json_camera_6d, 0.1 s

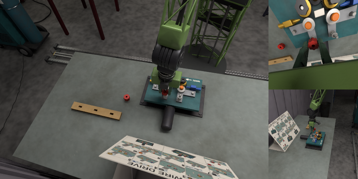R 138 13 807, 10 53 84, 95 20 -24, 30. Base. Camera 1648, -10 -53 -84
{"arm": {"position": [0.138, 0.013, 0.807], "rotation": [0.300, -0.822, 0.485, 0.949, 0.205, -0.240], "gripper": 0.030}, "base": [0.000, 0.000, 0.000]}

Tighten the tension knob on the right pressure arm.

{"arm": {"position": [0.137, 0.013, 0.807], "rotation": [0.311, -0.819, 0.483, 0.945, 0.215, -0.245], "gripper": 0.019}, "base": [0.000, 0.000, 0.000]}
